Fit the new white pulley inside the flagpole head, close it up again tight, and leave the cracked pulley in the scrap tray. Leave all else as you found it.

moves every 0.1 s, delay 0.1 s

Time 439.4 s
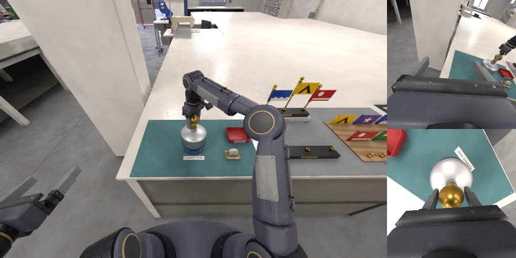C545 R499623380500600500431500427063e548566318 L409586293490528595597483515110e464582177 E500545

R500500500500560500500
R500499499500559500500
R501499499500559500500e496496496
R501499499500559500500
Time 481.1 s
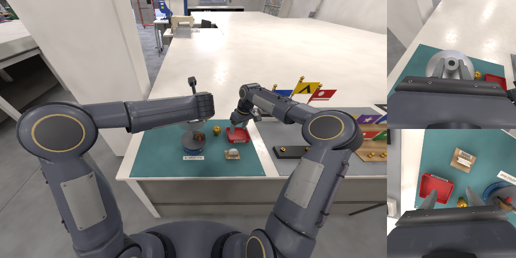C545 R559636380500600500407500463072e581562306 L493596382482557580598500521033e442545293 E500545

R499498499500553500500 L446501510
R500499499500552500500 L447509509
R500500499500551500500 L451517509
R499499499501551500500e494497500 L457527508
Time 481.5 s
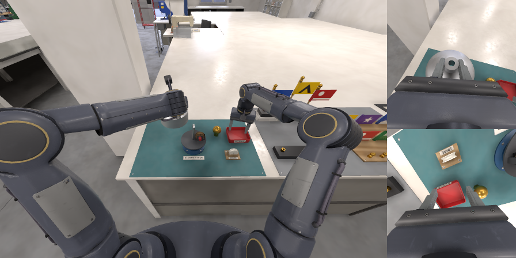C545 R559635380500600499407500537072e578560305 L472598387482557580598500521033e431543286 E500545

R500499499501552500500 L463536506
R500499499500552500500 L471543504
R499499498499548501497 L477546503
R495497498498534506500 L483551502
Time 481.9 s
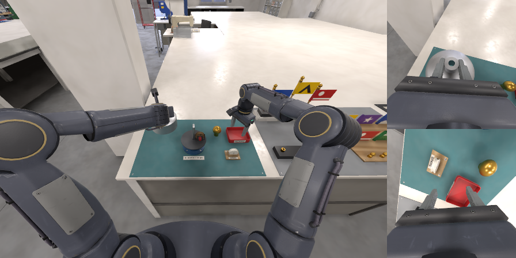C545 R559635380500600500456500590072e575558305 L458614390482557580598500521033e426544286 E500545

R491496499498516512494 L490551501
R488495499498506516500 L497548499
R488495498498504518497 L499545498
R487494498498504518500 L500535498
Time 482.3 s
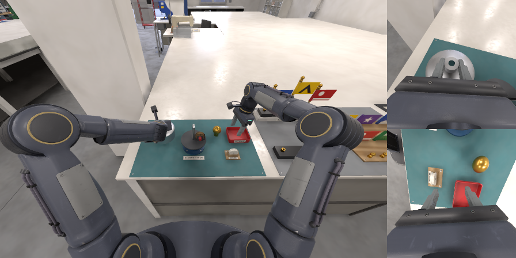C545 R555634379482598498479498598063e576558305 L454635391482557580598500521033e426550296 E500545

R487494498498505518497 L500526498
R486494498497505518500 L500517499
R487493498497505518497 L500510499
R488493499498504518500 L499503499
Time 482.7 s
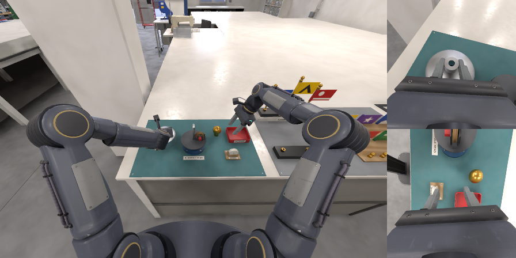C545 R550632379458590496486497599057e582561304 L454646391482557580598500521033e426556304 E500545

R488493499498504518497
R488493499498505518500
R488492499497505518497
R488491499498505517500
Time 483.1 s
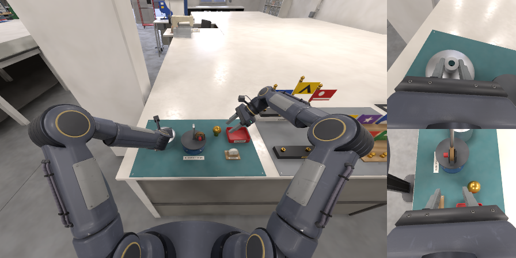C545 R545629379436577498494498600051e587564304 L454647391482557580598500521033e426556304 E500545

R489492499498504516500
R491494499498503512500
R495497499499502508500e509509502
R497497499500501504500
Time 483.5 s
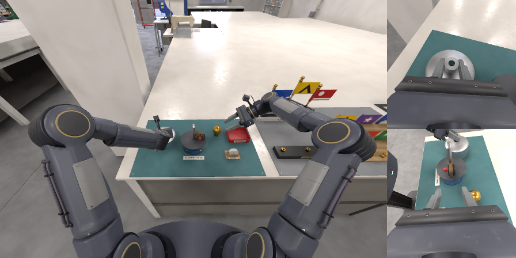C545 R541626379421561499499500600051e593569304 L454646391482557580598500521033e426556304 E500545

hold
hold
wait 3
R500500498
hold
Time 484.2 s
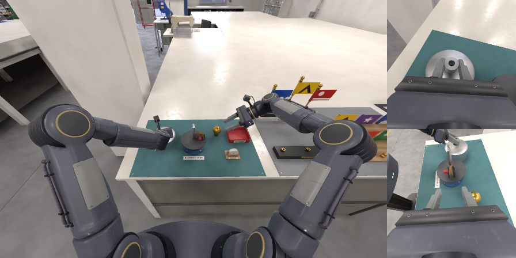C545 R540626379420561500500500600051e593569304 L454647391482557580598500521033e426556304 E500545

hold
hold
R500499499 L500499499501500500522
hold
hold
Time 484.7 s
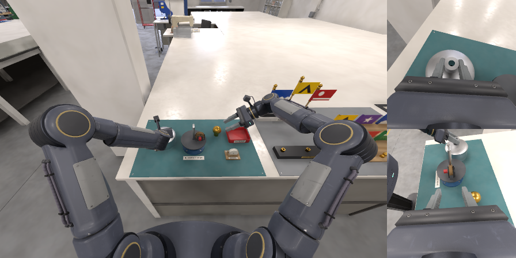C545 R541626379420561500500500600051e593569304 L454647391482557580598500521033e426556305 E500545

hold
hold
hold
hold
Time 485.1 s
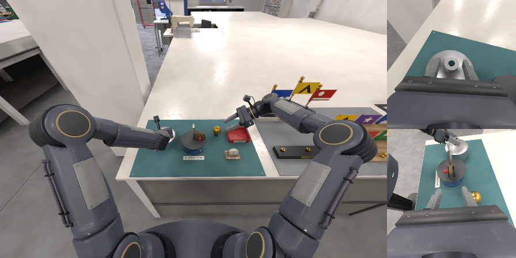C545 R541626379420561500500500600051e593569304 L454646391482557580598500521055e426556305 E500545

hold
R494499498500500500496 L500494494
R484498498 L502484487
R473496498500500500492 L507473478500501500500
R464495499 L514466469500502500500
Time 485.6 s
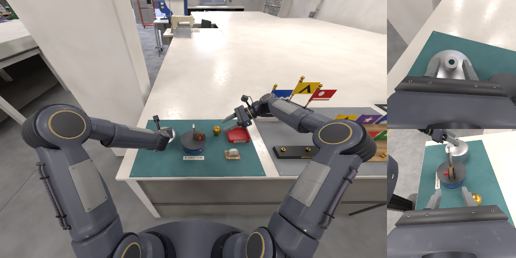C545 R537626379420561499500500600049e592569304 L455642388482557580598500521055e426554302 E500545

R466496499 L524470464500504500500
R474497498 L534479463499507500500
R485498499 L543489465499509500500
R491498499 L548494466499510500500
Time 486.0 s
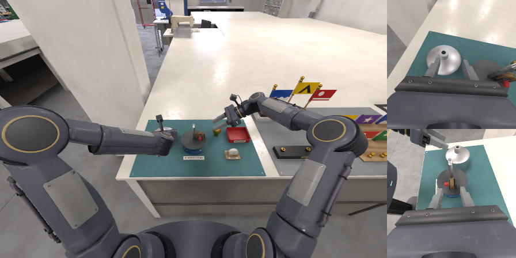C545 R524625379420561499500500600043e588567306 L468632372490557581599500512055e428545289 E500545

R494499499500500500497 L551499471500509499495
L553503478500507499500
L554508487500505500490
R500499499 L554512495
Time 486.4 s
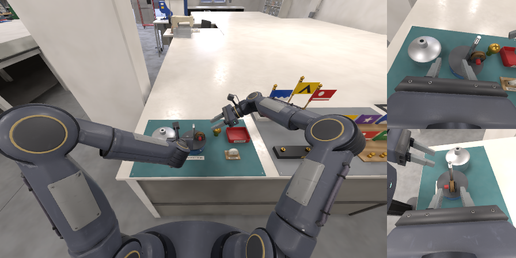C545 R522625379420561499499500600042e587566307 L487632363498557582600500502045e433545291 E500545

L547514500500501500496
R499499499 L536512501
L524508501
L514504500
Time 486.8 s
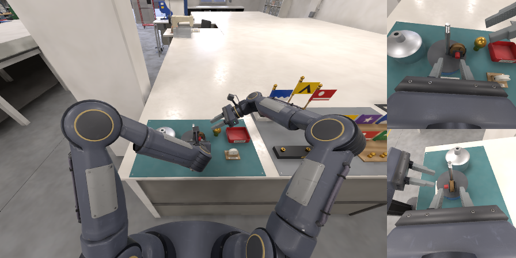C545 R522625379420561499500500600040e587566306 L505637363499557582600500501041e447550302 E500545

L506501500
L503500499
L501500500e498503504
hold
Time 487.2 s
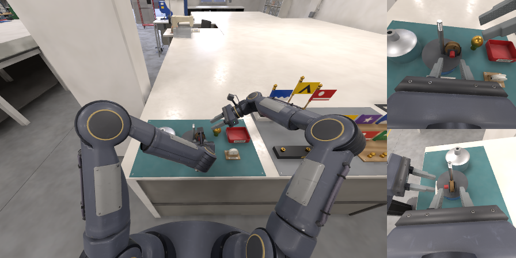C545 R522625379420561499500500600040e587566307 L508638363499557582600500501041e451552304 E500545

hold
hold
L500505508500500500492
L500511517500500500488
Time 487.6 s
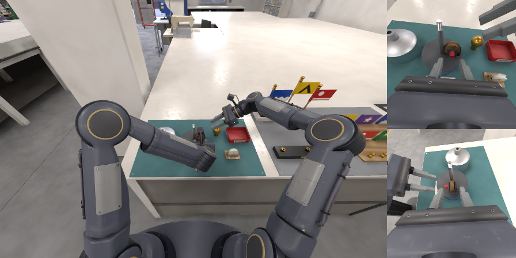C545 R522625379420561499500500600040e587566307 L508638364499557582600500501041e450553305 E500545

L500514521
L499512519500500500487
L499509514
L499506508
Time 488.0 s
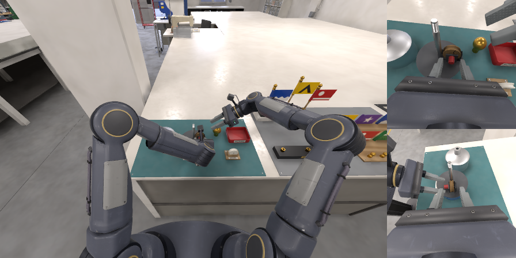C545 R522625379420561499500500600040e587566306 L508644372499558582600500501041e452557310 E500545

L499502504
hold
hold
L499499498500500500472
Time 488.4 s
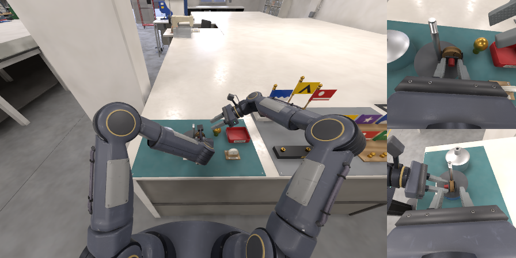C545 R522625379420561499500500600040e587566306 L508645374499558582600500501028e452559311 E500545

hold
hold
hold
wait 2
L499499492
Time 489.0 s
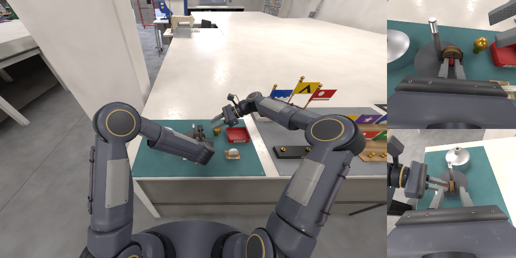C545 R522625379420561499500500600040e587566306 L508645374499558582600500501014e452558311 E500545

L500499485
L500499481
L499499481
L499499481
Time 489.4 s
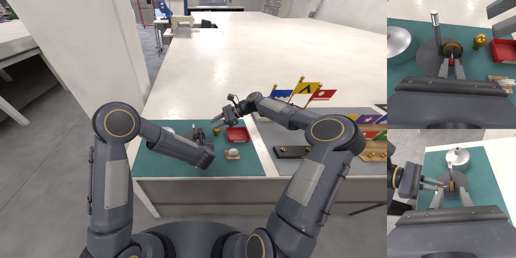C545 R522625379420561499500500600040e587566306 L508645367499558582600500501014e453557310 E500545

R497501499500500500496 L500499482
R488507499 L500499486
R478515499500500500492 L499499490
R472520499
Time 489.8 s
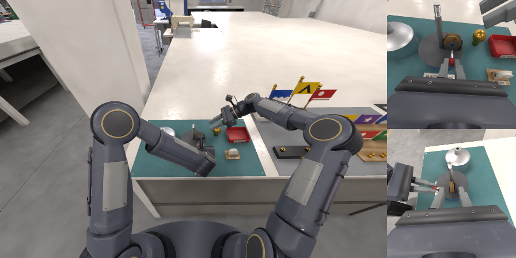C545 R519627379420560499499501600032e586567307 L508645362499558582600500501014e453556308 E500545

R472522499501500500497
R477520498
R482518498500500500500
R488512499
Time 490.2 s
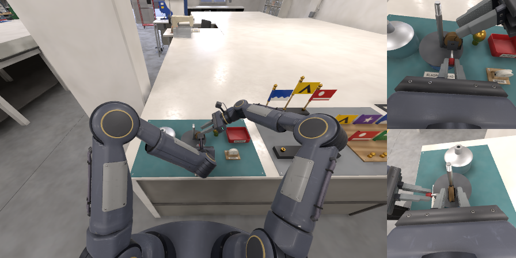C545 R509636379420560499499500600029e583570312 L508645361499558582600500501014e454556308 E500545

R492509499
R496503499
hold
R499499499
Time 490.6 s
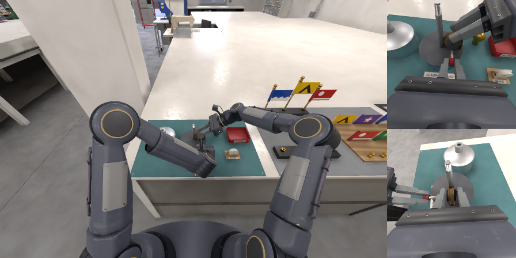C545 R506639379420560499499500600029e582572314 L508645362499558582600500501014e454556308 E500545

R499499499500500500471
hold
hold
hold
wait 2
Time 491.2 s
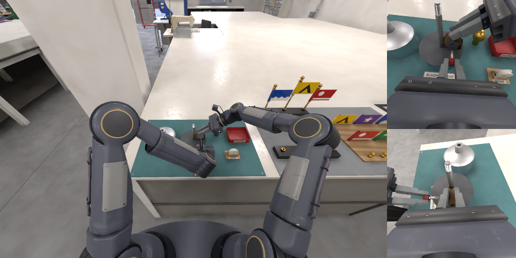C545 R506639379420560499499500600014e582572314 L508645362499558582600500501014e454556308 E500545

hold
hold
R500490499
R500480499
R499474498
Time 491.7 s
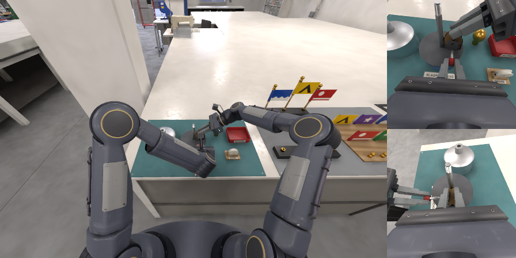C545 R506637379420560499499500600013e582571313 L508645361499558582600500501014e454556308 E500545

R502474497
R512478493
R526483489e515492484
R539489487500501500500
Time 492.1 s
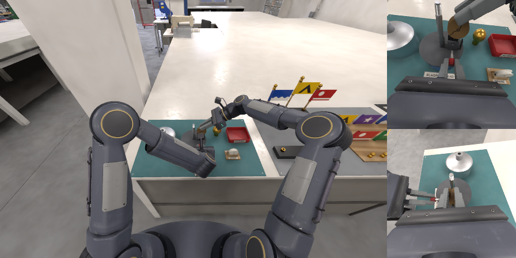C545 R510627378420561499500500600013e582566309 L508645361499558582600500501014e454556308 E500545

R547495489500502500500
R548502499500504500500
R547509512500507500500
R545514521500509500500
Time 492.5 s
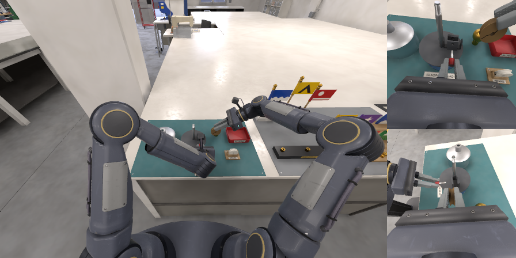C545 R529626376420560503504500600013e590564302 L508645362499558582600500501014e454556308 E500545

R544516525500510500500
R543516527500510500500
R543516527500511500500
R542515526500511500500
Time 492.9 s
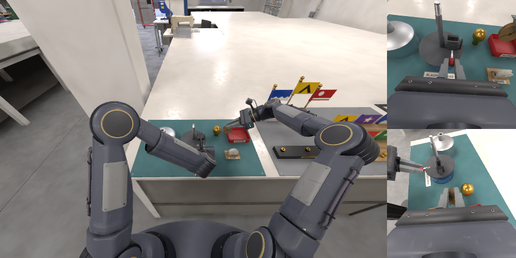C545 R550634388422560516520501598013e596572305 L508645362499558582600500501014e453556308 E500545

R540514525500510500500
R534512521500508499500
R525509516501506499500
R515505509501504500500
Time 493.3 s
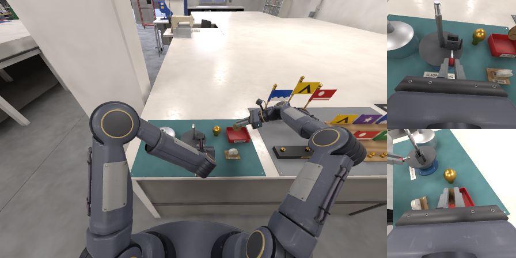C545 R564639397424560524531501595013e598580308 L508645361499558582600500501014e453556308 E500545

R508503505500503500500 L499499498
R503501502
R500499500
hold
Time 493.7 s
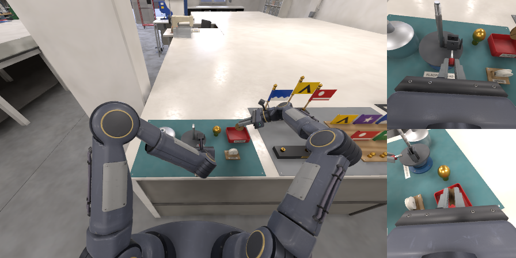C545 R567640399425560526534501594013e598581309 L508645361499558582600500501014e453556308 E500545

hold
hold
hold
R498498499
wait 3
R499508498
R499518498
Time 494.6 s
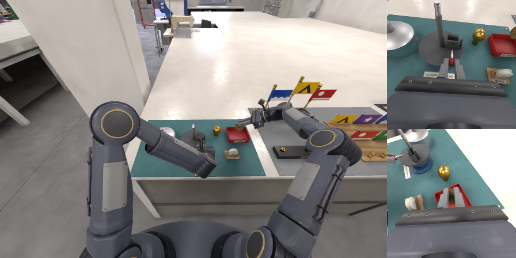C545 R567641399425560526534501594013e598581309 L508645361499558582600500501014e454556308 E500545

R499524499
R499522500e505515504
R499520499
R499517498
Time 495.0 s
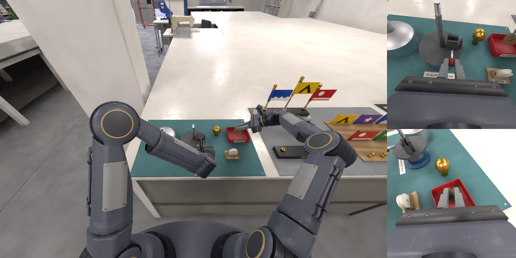C545 R566651399425560526534501594013e600587311 L508645361499558582600500501014e453556308 E500545

R499512499
R499508499
R499503499
hold
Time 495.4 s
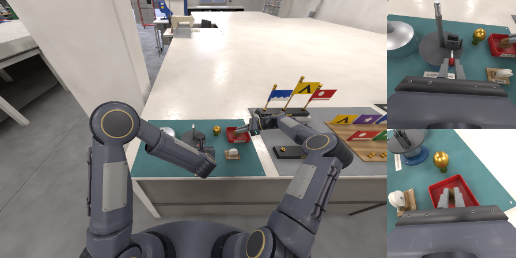C545 R567655399425560526534501594013e601589311 L508645361499558582600500501014e453556308 E500545

hold
R499498499501500500519
hold
R499499499
hold
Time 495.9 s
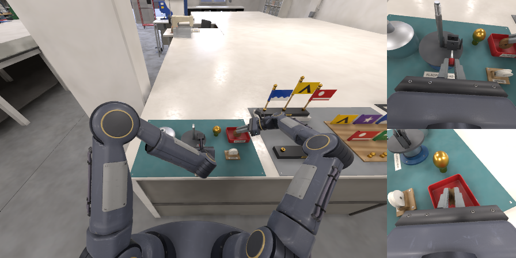C545 R567655399425560527534500594013e601589311 L508645361499558582600500501014e453556308 E500545

hold
hold
R499497498
R502486498
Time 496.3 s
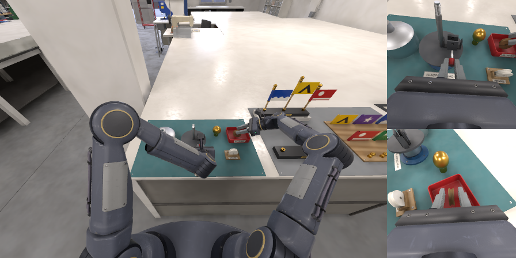C545 R567655399425560527534500594032e601589311 L508645361499558582600500501014e453556308 E500545

R504472496
R505459490500498500500
R502456481500496500500
R493468465500491500500
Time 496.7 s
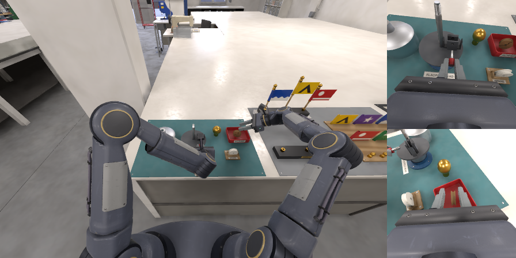C545 R568643396424560526532500595032e600583309 L508645361499558582600500501014e453556308 E500545

R484486451500486500500
R482502444500484500500
R485509443500484500503
R489511450499486500500
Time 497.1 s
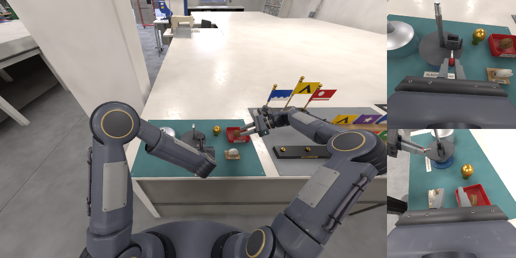C545 R562639374421560509511500599032e602571297 L508645361499558582600500501014e454556308 E500545

R492510461499489500500
R495508474500493500500
R497505484500495500500
R498502492
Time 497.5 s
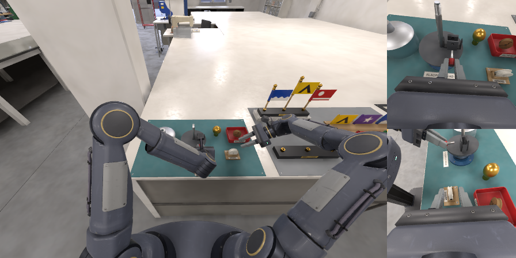C545 R560643363420560501501500600035e603569294 L508645361499558582600500501014e454556308 E500545

hold
hold
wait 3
R491508499500500500496e503506503
R483518499500500500493
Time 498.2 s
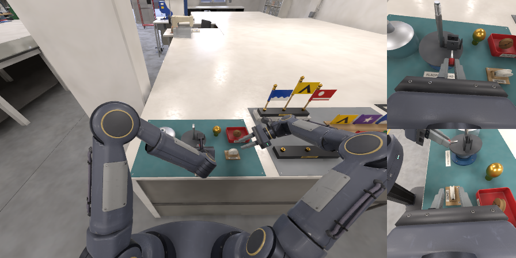C545 R560643362420560499499500600035e603569294 L508645361499558582600500501014e453556308 E500545

R481523499
R485520500
R489515499
R493509499
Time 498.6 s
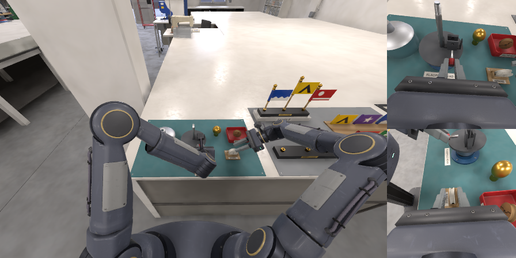C545 R554651362420560499499501600028e604573297 L508645361499558582600500501014e454556308 E500545

R497504499
R499501499
hold
R499499499500501500472
